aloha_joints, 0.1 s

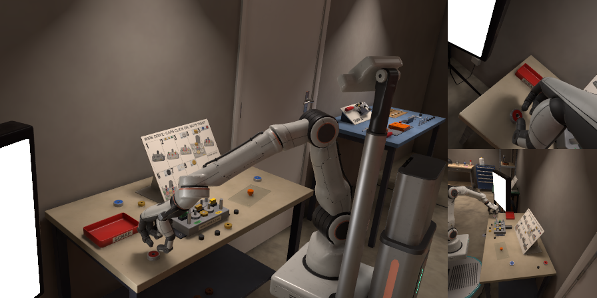R joints -54 13 106 -57 54 67, 481 426 37, 0 0 -100, 100 0 0, 9, tips 24 45 154, 25 88 157, 9 62 105, -14 57 94, -30 56 85. Torso joints 355. Base. Camera -326 1218 794, 55 -77 -34, -80 -60 6
[-0.950, 0.222, 1.851, -0.992, 0.937, 1.162, 0.06, 0.024, 0.045, 0.154, 0.025, 0.088, 0.157, 0.009, 0.062, 0.105, -0.014, 0.057, 0.094, -0.030, 0.056, 0.085, 0.355, 0.000, 0.000, 0.000]

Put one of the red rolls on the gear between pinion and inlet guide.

[-0.942, 0.238, 1.855, -0.996, 0.914, 1.180, 0.09, 0.024, 0.042, 0.154, 0.025, 0.091, 0.156, 0.009, 0.063, 0.105, -0.014, 0.057, 0.094, -0.031, 0.056, 0.084, 0.355, 0.000, 0.000, 0.000]
